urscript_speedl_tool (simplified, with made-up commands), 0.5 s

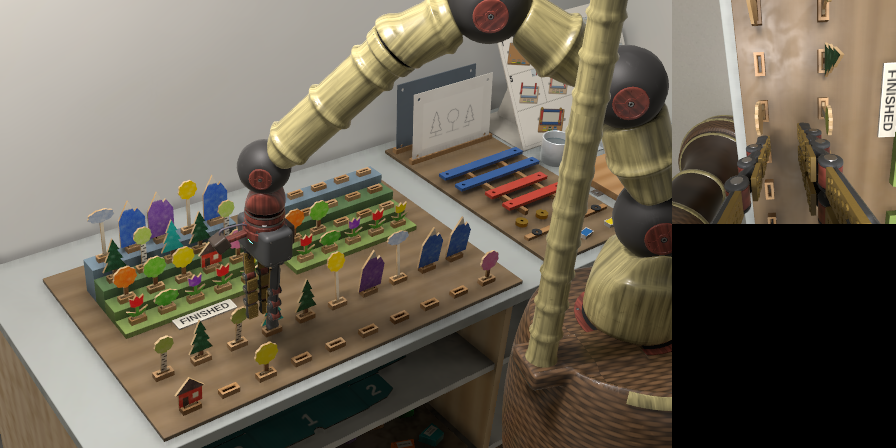R -77 1033 1315, 1 100 1, -57 0 82, 30. Base. Camera 1155, 2 55 84, 100 -4 0

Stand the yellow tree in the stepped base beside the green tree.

speedl(in_tool([0.028, -0.057, 0.035, 0.00, 0.01, -0.02]), a=5)
rq_move(197)
set_base([0.000, 0.000, 0.000])
